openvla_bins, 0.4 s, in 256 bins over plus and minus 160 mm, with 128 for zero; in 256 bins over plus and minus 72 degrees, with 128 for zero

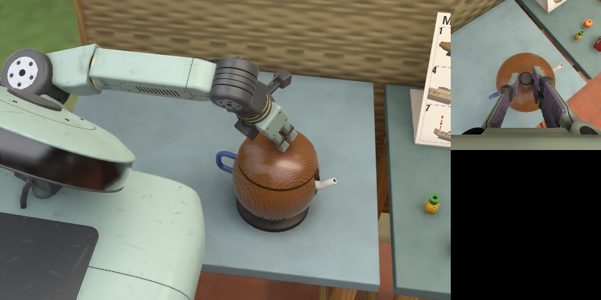R 101 -30 1307, 35 30 88, 71 53 -46, 24. Base. Camera 1147, 3 -68 -73

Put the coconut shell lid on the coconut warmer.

128 132 131 128 128 128 32 128 128 128
